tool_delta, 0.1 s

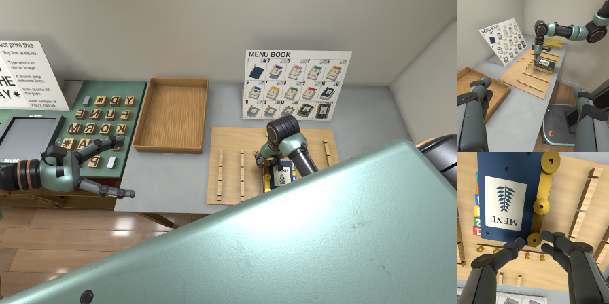R 156 732 317, 0 100 0, -98 0 -19, 25, tips 0 -21 145, 12 21 146, -12 21 147. L -256 461 189, 80 50 32, 37 0 -93, 126, tips 0 75 145, 12 -74 147, -12 -74 147. Base. Camera 816, 0 90 44, 100 0 0

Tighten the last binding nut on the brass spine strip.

R499500500500500442500t500500500i500500500m500500500 L500500500t500500500 B500500500
